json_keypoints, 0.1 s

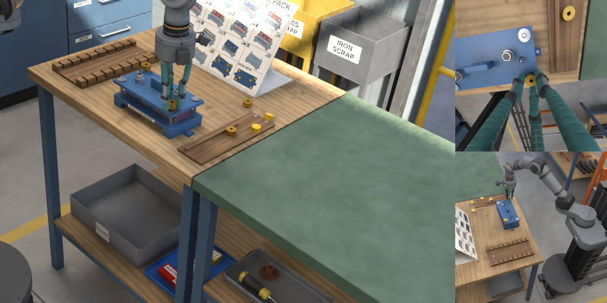R 450 -449 965, 0 0 -100, 57 -82 0, 26. Base. Camera -559 -1476 1812, 64 52 -57, 68 -73 10
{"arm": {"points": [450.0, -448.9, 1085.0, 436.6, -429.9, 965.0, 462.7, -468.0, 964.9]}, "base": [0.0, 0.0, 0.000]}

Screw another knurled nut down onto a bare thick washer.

{"arm": {"points": [451.2, -448.8, 1084.0, 449.0, -430.0, 964.0, 452.9, -467.3, 964.0]}}
